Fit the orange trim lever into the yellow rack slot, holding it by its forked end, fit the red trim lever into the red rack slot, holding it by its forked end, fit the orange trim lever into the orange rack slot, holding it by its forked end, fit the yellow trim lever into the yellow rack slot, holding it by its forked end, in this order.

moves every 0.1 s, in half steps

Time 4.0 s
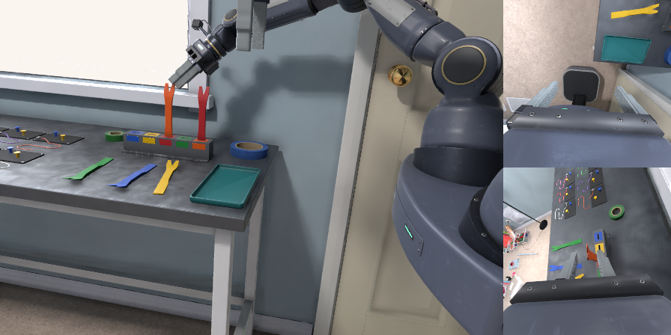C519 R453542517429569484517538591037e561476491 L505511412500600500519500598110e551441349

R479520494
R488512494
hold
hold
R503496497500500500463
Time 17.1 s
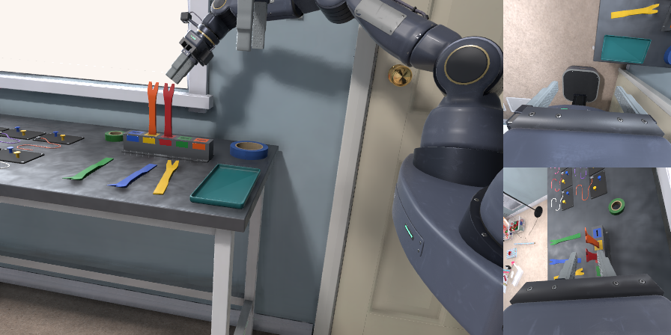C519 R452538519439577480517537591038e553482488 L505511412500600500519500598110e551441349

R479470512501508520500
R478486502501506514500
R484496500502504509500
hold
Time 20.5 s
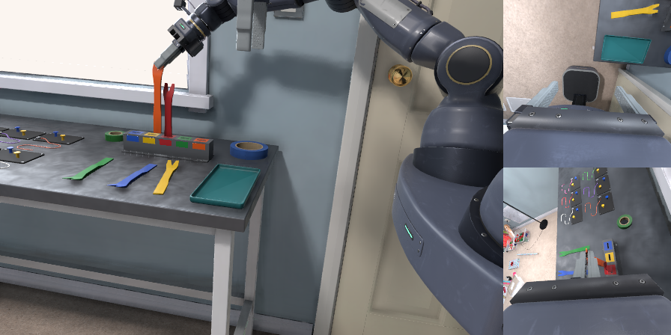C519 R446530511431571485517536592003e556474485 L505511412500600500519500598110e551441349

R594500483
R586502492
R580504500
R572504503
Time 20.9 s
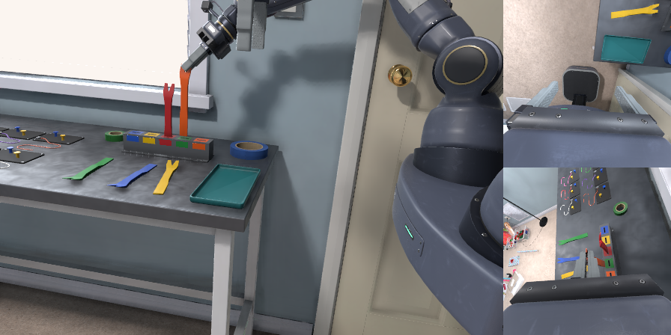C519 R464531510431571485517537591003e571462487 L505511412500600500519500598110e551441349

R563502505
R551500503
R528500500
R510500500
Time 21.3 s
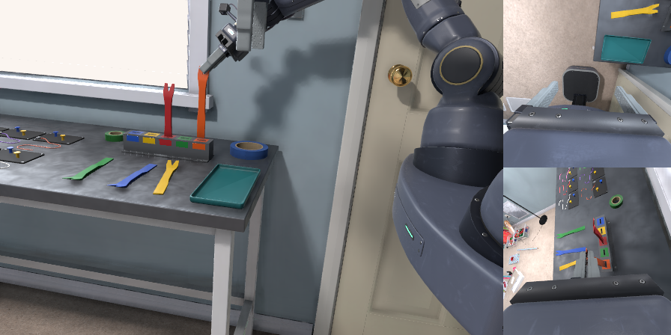C519 R474532511432571485517537591003e579458487 L505511412500600500519500598110e551441349

hold
hold
R503500500
R501504502
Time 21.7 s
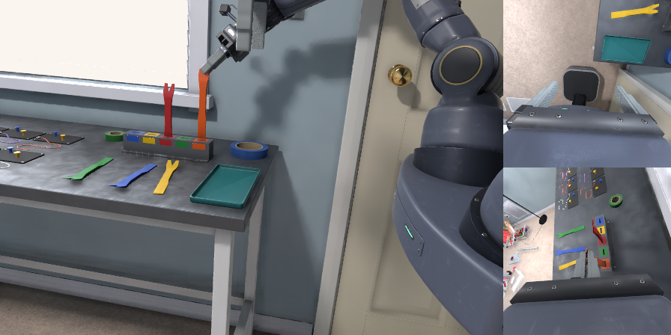C519 R474532511432571484517537591003e579459487 L505511412500600500519500598110e551441349

R501504502
R500504500
R502508499
R500512497
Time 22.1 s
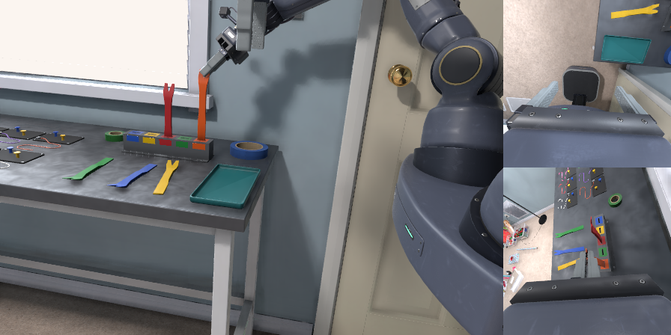C519 R474534512432571484517537591003e578460488 L505511412500600500519500598110e551441349

hold
R503500497
hold
hold
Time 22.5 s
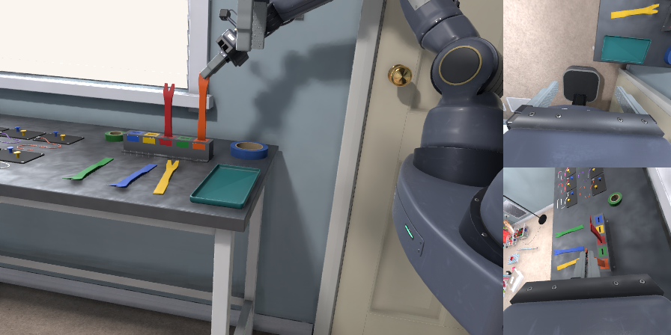C519 R474535512432571484517537591003e578460489 L505511412500600500519500598110e551441349

R502514499
R500530497
R500540497
R502538499
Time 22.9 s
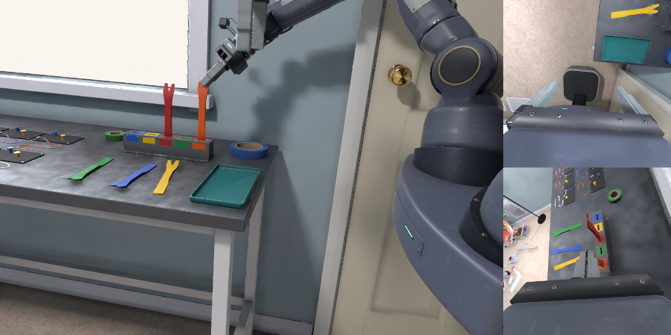C519 R474541512432571484517537591003e577462490 L505511412500600500519500598110e551441349

R503528497
R503518497500500500535
hold
hold
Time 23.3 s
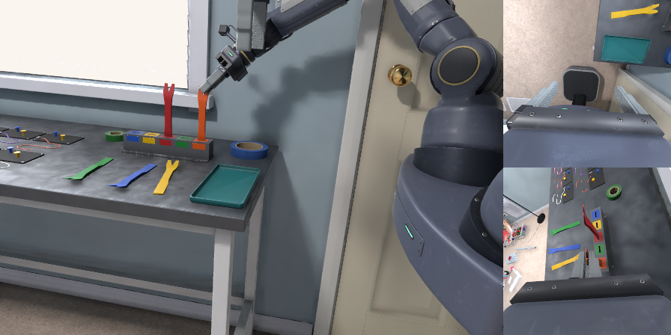C519 R474545512432571484517537591014e576464492 L505511412500600500519500598110e551441349

hold
hold
hold
hold
hold
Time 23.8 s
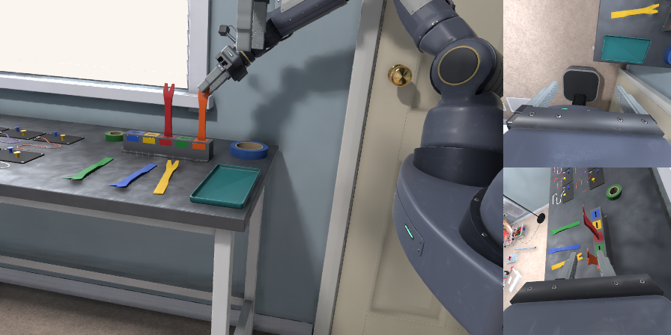C519 R474545512432571484517537591038e576464492 L505511412500600500519500598110e551441349

R515476506 L502498496
R522456508499500498500 L501498494
R508450488494508492500 L502498490
R483464457486516483500 L501498486
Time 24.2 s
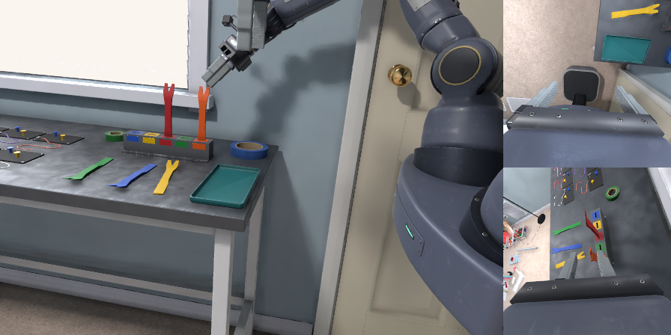C519 R476538511434573484522539590038e578461489 L505511411500600500519500598110e551441349

R459482430480522475500 L499500483
R446498418476526470500 L501500482
R445512419475530466500 L502500480
R450518425477534465500 L502498477
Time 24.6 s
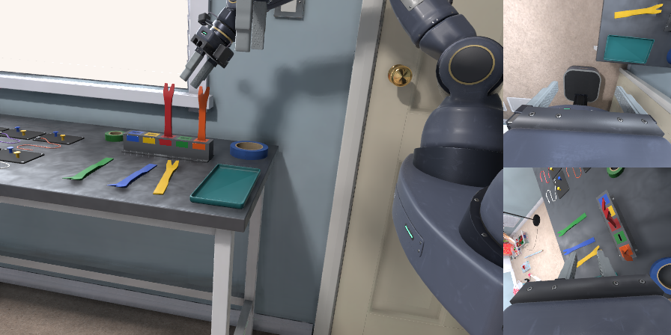C519 R465538496448583482547545576038e565459479 L504511407500600500519500598110e552441346

R457524434480536465500 L501498476
R465530441481536464500 L501498476
R474540455482538465500 L501498476
R481552467484538464500 L501498476
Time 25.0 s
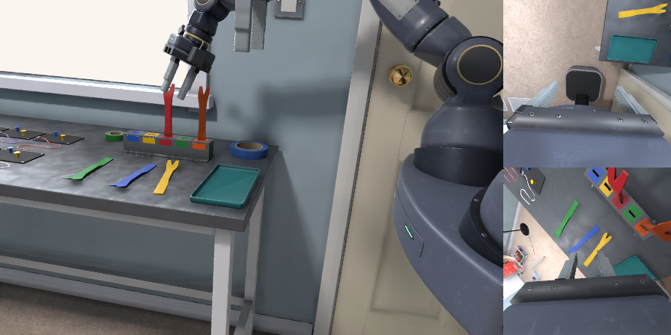C519 R458545485465592482575538554038e550465470 L504511403500600500519500598110e553440343

R491564482487538464500 L502498477
R498572491490538465500 L501498479
R504580499491540466500 L502500480
R508586507492540465500 L501500482
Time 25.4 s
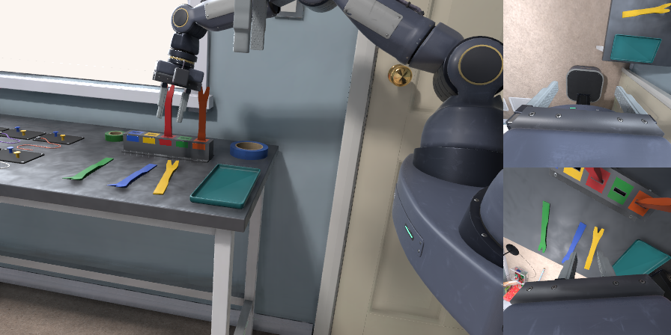C519 R458561484485597482594520528038e538480466 L504511399500600500519500598110e554439340

R509584511494538467500 L500498484
R509576508495532471500 L501498486
R509558505496524480500 L502498490
R508538504497516487500 L502498493
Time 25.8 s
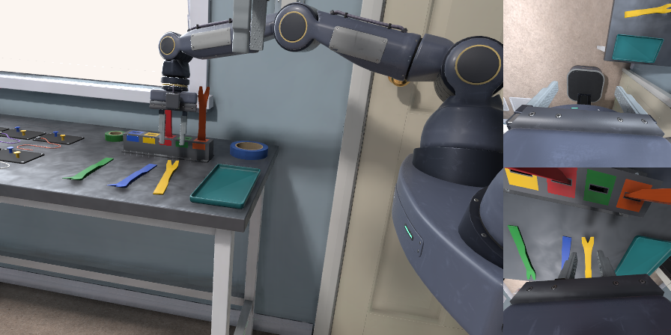C519 R459575486499598480600502507038e530501466 L504511397500600500519500598110e555438338

R504516502499508493500
L502500496
R503498497500500500500
hold
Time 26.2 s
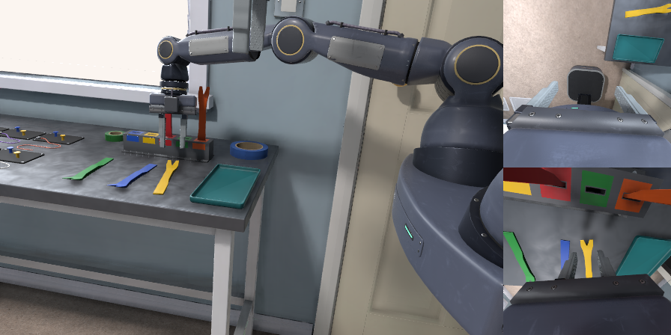C519 R459577486501598479600500505038e529507466 L504511396500600500519500598110e555438338

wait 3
L503498497
hold
hold
L503498497
hold
hold
R502518493500504500497
R502538490500506500496
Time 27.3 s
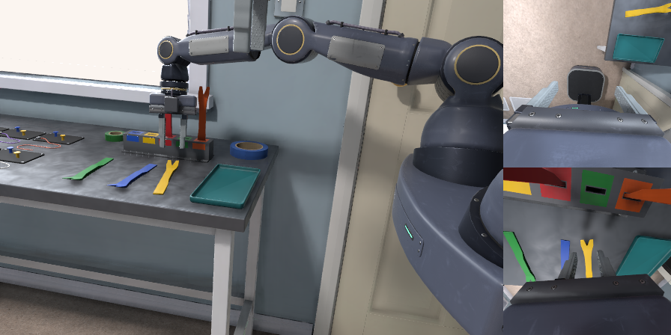C519 R459578486501598479600500504038e529507466 L504511396500600500519500598110e555438338

R503548487
R502540490
R502534490
R504526492
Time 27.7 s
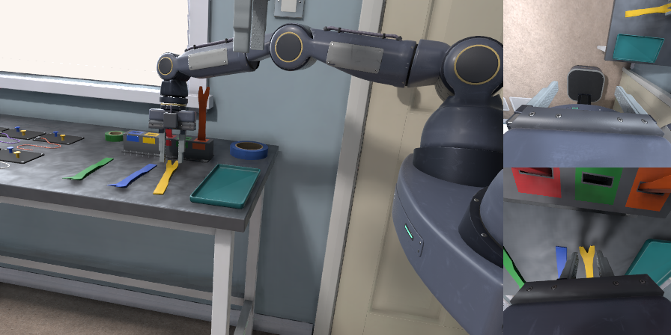C519 R459587484501598479600500502034e529511466 L504511396500600500519500598110e555438338

R502514493
hold
R502498499
R504498499500502500497
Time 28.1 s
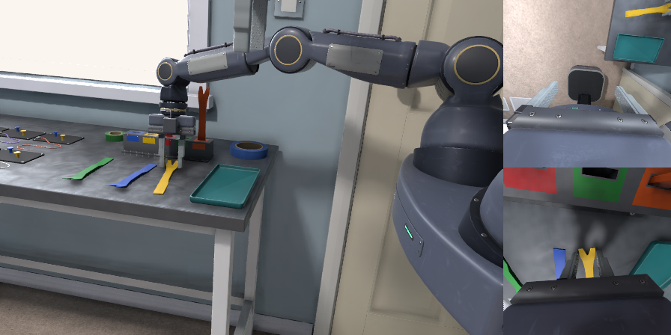C519 R459589483500598479600500502034e528512466 L504511396500600500519500598110e555438338

R504498499
hold
hold
R503498497501500502497
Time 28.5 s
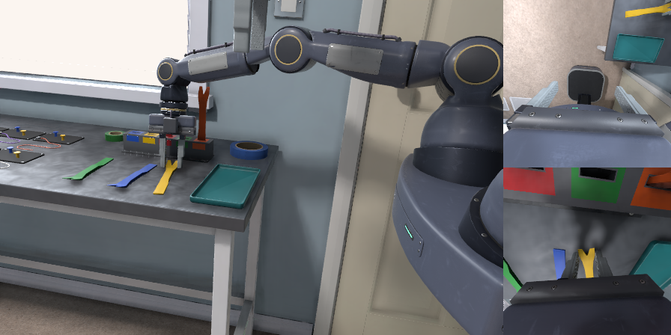C519 R459589484500598479600500501031e529512466 L504511396500600500519500598110e555438338

hold
hold
hold
R502474496499498498500
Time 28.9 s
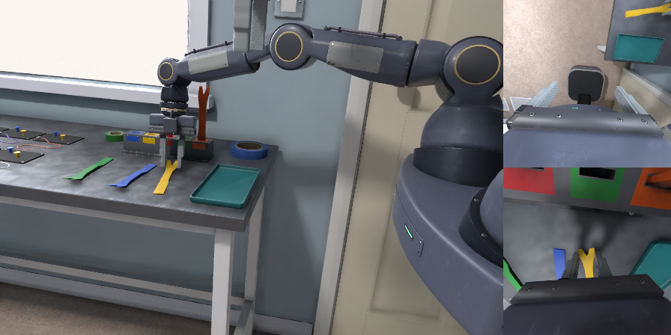C519 R459589483500598479600500501030e529510466 L504511396500600500519500598110e555438338

R504450492497498500496
R501432486496500501509
R504428479493502501500
R503428472492500499500
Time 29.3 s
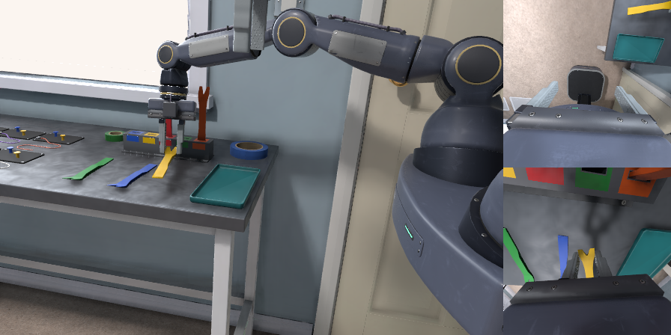C519 R459578481500597476600500501029e529502465 L504511396500600500519500598110e555438338

R504430466489500499500
R504438466489500499500
R506454472492500499509
R503474482
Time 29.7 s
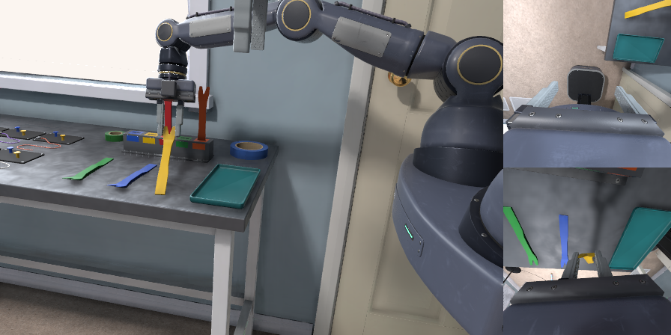C519 R459566475501595470600500502030e531495464 L504511396500600500519500598110e555438338

hold
hold
hold
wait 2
R503498500500500500490
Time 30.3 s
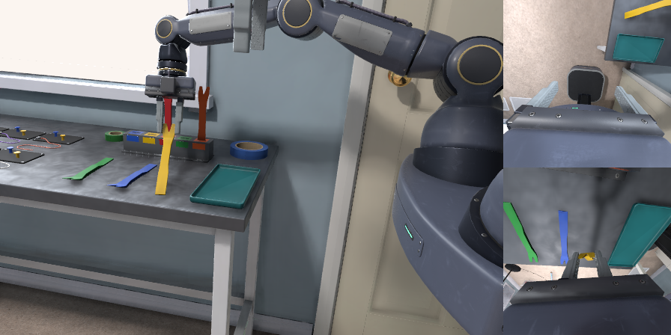C519 R459565474501595469600500502030e531494464 L504511396500600500519500598110e555438338

hold
hold
R503498497
hold
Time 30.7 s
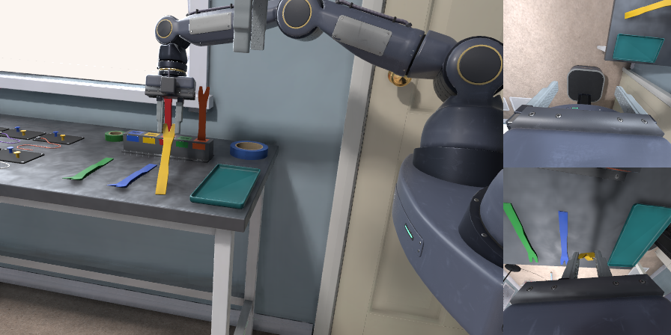C519 R459565475501595469600500502029e531495464 L504511396500600500519500598110e555438338

hold
hold
hold
R503472500503500500500
R502448506507502499500
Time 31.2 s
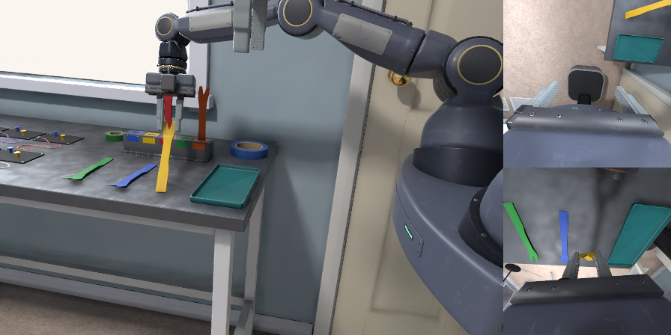C519 R459561475501596470600500502029e531494464 L504511396500600500519500598110e555438338

R503430516517504499500
R505434525527506499500
R504440527534506498500
R504456527536506497500
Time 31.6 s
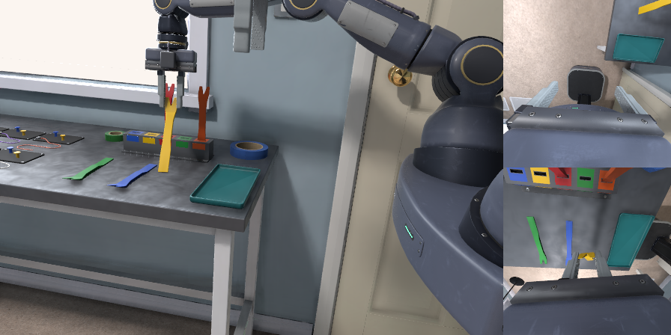C519 R459550479501599486600499498029e532485460 L504511396500600500519500598110e555438338

R503464529537508498500
R502466532537508498500
R504468530537508498500
R504468530537508498500
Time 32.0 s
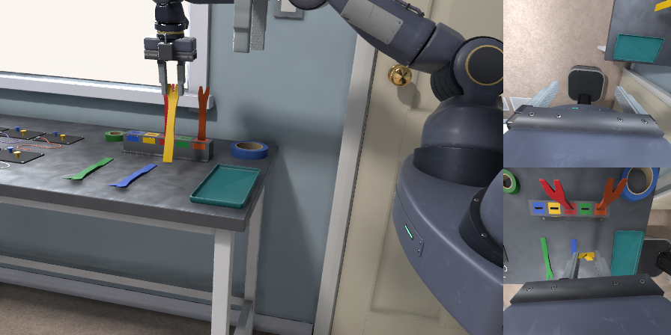C519 R460543487503599516600499491029e532480453 L504511396500600500519500598110e555438338

R505468532534508498500
R506468536534506498500
R508470542536506499500
R508470548537508498500
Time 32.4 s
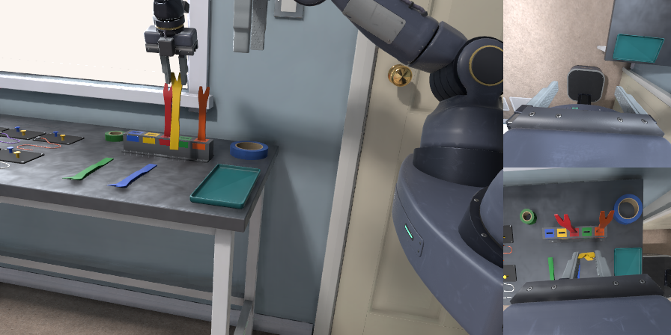C519 R460536495505592539599501486029e532478447 L504511396500600500519500598110e555438338

R510476556534508498500
R512484562530506499500
R513492561524504501500
R511496548517502502500
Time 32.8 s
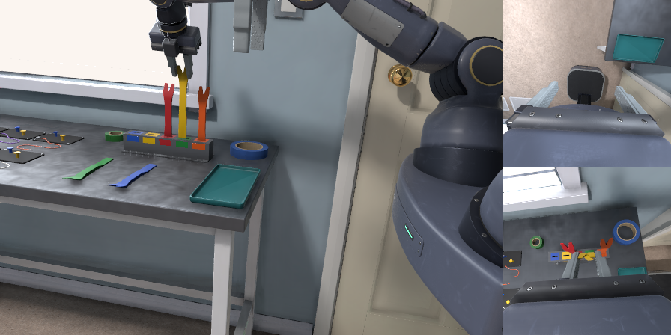C519 R462534507508582556598503482029e531479446 L504511396500600500519500598110e555438338

R507498528
hold
R502498499
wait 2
R503502500
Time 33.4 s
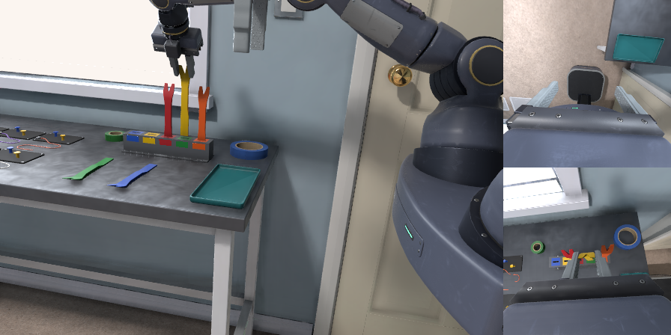C519 R463534510507581558598504482029e531480446 L504511396500600500519500598110e555438338

R503506503
R503508503
R503506500
R504508499
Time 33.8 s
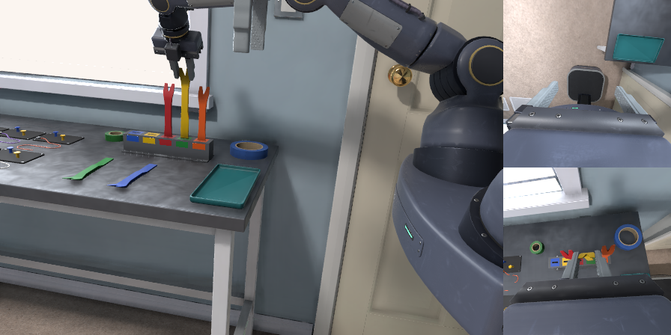C519 R463536511507581558598504482029e531480447 L504511396500600500519500598110e555438338

R503510497
hold
hold
R502498499500500500500
